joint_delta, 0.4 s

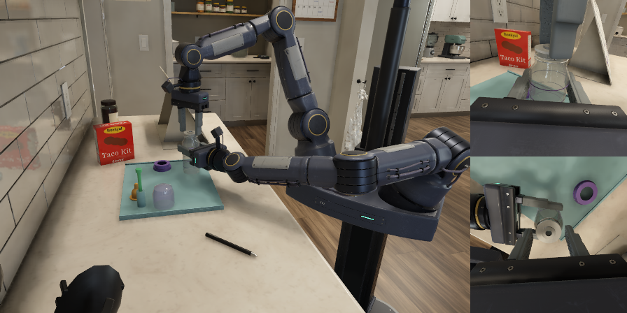R joints 35 5 5 92 -19 74 -30, 354 -471 157, 0 0 -100, 5 -100 0, 51. L joints -26 99 58 58 43 19 54, 351 -481 97, -18 -98 0, -98 18 0, 54. Torso joints 521. Base. Camera 1103 220 480, -76 -53 -38, -58 82 3

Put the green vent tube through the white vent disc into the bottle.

R496509505489510488484503 L500500500499500500500490 B500500500
